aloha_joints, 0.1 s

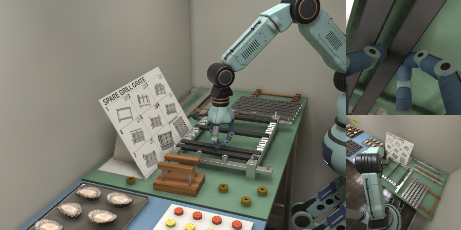R joints -25 28 93 -2 49 133, 461 238 56, 0 5 -100, -29 -96 -5, 11, tips 0 -28 146, 5 4 145, -5 4 145. Torso joints 230. Base. Camera 424 1450 664, 15 -91 -38, -99 -15 -4
[-0.443, 0.490, 1.626, -0.034, 0.848, 2.322, 0.08, 0.000, -0.028, 0.146, 0.005, 0.004, 0.145, -0.005, 0.004, 0.145, 0.230, 0.000, 0.000, 0.000]

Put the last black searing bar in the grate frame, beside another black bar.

[-0.442, 0.487, 1.627, -0.032, 0.849, 2.320, 0.13, 0.000, -0.004, 0.135, -0.019, -0.011, 0.124, 0.021, -0.012, 0.123, 0.230, 0.000, 0.000, 0.000]
